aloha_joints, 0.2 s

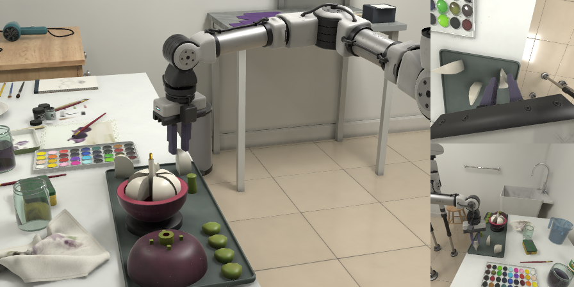R joints 69 100 -95 94 93 -84 80, 753 -223 64, 6 -9 -99, -82 -57 0, 22. Torso joints 525. Camera 694 1032 568, -2 -93 -37, -100 2 -1
[1.210, 1.739, -1.650, 1.649, 1.631, -1.462, 1.400, 0.20, 0.525]

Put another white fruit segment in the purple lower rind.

[1.210, 1.740, -1.650, 1.649, 1.631, -1.462, 1.400, 0.17, 0.525]
